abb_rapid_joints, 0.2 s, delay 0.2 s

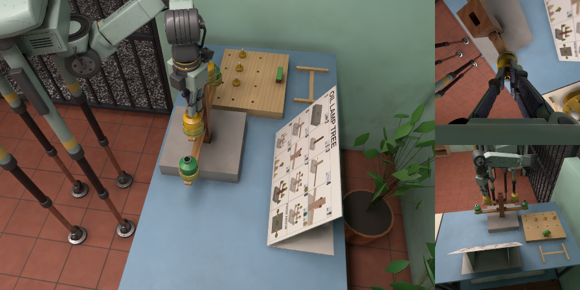R joints -10 117 70 96 59 105 -136, 540 -324 335, -2 0 -100, 65 -76 -1, 9. Torso joints 617. Base. Camera 518 -952 1033, 8 57 -82, 98 -18 -4
MoveAbsJ [-9.6,117.0,70.0,95.5,59.1,105.2,-135.8], vmax, fine, tool0;
g_MoveTo 8.6;
Set_torso [617.3];
Set_base [0.0,0.0,0.0];

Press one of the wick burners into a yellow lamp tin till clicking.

MoveAbsJ [-10.0,116.7,70.0,96.3,59.5,104.5,-135.9], vmax, fine, tool0;
g_MoveTo 21.8;
Set_base [0.1,-0.1,0.0];
